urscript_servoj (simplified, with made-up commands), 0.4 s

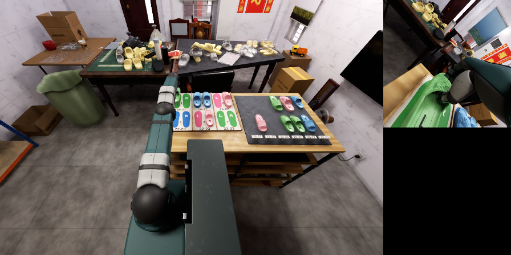R joints 90 77 25 30 -7, 66 -841 99, -8 -18 -98, 9 -98 18, 40, tips 15 18 124, 21 73 126, 4 72 126. Torso joints 599. Base. Head -90 50. Camera -60 95 746, 0 -64 -77, -100 0 0
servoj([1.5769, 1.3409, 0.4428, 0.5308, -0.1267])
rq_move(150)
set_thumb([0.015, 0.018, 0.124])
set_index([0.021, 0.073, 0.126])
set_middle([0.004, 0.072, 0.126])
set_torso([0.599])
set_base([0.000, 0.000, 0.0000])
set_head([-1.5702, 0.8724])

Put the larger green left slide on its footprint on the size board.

servoj([1.5769, 1.3948, 0.4476, 0.4659, -0.1249])
rq_move(190)
set_thumb([0.014, 0.027, 0.123])
set_index([0.021, 0.064, 0.124])
set_middle([0.004, 0.066, 0.124])
set_base([0.000, 0.000, -0.0001])
